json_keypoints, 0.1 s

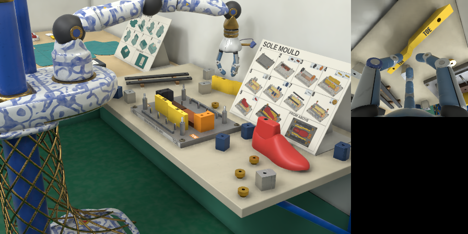R 689 -111 919, 1 0 -100, -92 -40 -1, 32, tips 0 -25 147, 21 12 147, -21 12 147. Base. Camera -428 -1516 1487, 47 79 -40, 85 -52 -1
{"arm": {"points": [688.1, -111.3, 1039.3, 712.6, -100.7, 919.5, 664.9, -121.5, 919.2], "thumb": [0.0, -24.5, 146.6], "index": [20.6, 12.0, 146.7], "middle": [-20.6, 11.8, 146.7]}, "base": [0.0, 0.0, 0.000]}

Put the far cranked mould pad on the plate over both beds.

{"arm": {"points": [688.3, -113.3, 1030.0, 713.2, -102.6, 910.2, 665.0, -123.5, 909.9], "thumb": [0.0, -24.6, 146.6], "index": [20.1, 11.7, 146.6], "middle": [-20.9, 11.9, 146.8]}, "base": [0.1, 0.1, 0.000]}
